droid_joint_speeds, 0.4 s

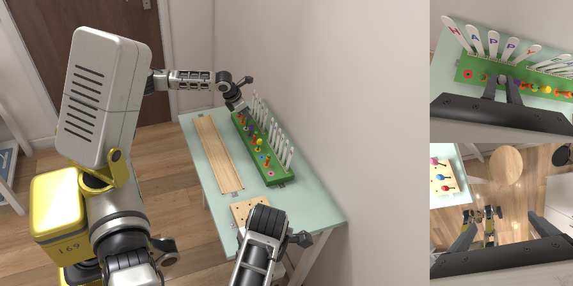R joints -11 114 35 127 122 -92 48, 298 -286 261, 0 0 -100, 0 -100 0, 110. L joints 78 57 -79 83 75 -61 24, 598 344 108, 50 -8 -86, -7 -100 5, 20. Torso joints 349. Base. Camera 114 -502 947, 26 64 -72, 93 -37 1

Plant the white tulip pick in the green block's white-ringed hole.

[0.00, 0.00, 0.00, 0.00, 0.00, 0.00, 0.00, 0.00, -0.05, 0.00, -0.01, -0.01, -0.03, 0.06, 0.01, 1.00, 0.000, 0.000, 0.000, 0.000]
